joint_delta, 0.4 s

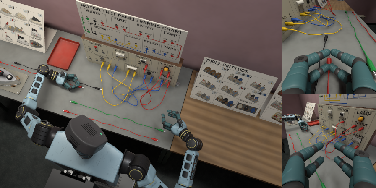R joints -39 48 44 126 121 -60 30, 400 -286 212, 55 78 -29, 82 -57 0, 22, tips 19 -19 131, 19 19 131, -19 20 131, -19 -19 131. L joints 19 48 -14 66 115 -89 -7, 476 302 35, 10 -90 -42, -99 -11 0, 0, tips 19 10 128, 19 -5 126, -19 -6 127, -19 6 127. Torso joints 662. Base. Camera -124 -281 1682, 37 10 -92, 32 -95 2

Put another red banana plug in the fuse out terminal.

R500500500500500500500499t500500500i500500500m500500500r500500500 L503493496486493501489504t500501503i500496505m500491505r500509504 B500500500
